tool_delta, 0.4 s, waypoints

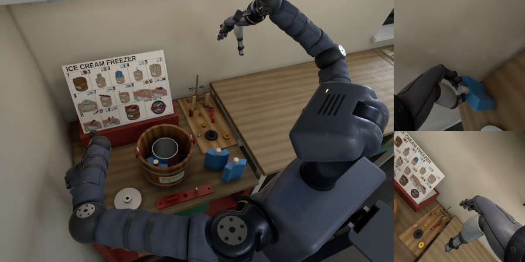R 158 530 839, 0 100 0, -60 0 80, 96, tips 15 -12 123, 21 106 124, 4 106 125, -13 107 122, -28 104 102. L -379 913 440, 3 99 -15, 94 2 35, 14, tips 15 -31 124, 24 -62 125, 6 -58 125, -10 -42 56, -22 -42 51. Base. Camera 1063, 5 78 62, 100 -6 0

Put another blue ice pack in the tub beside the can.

R500500500 L501519451504501524486t502485495i499508498m500505498r500498499l501501501 B500500500
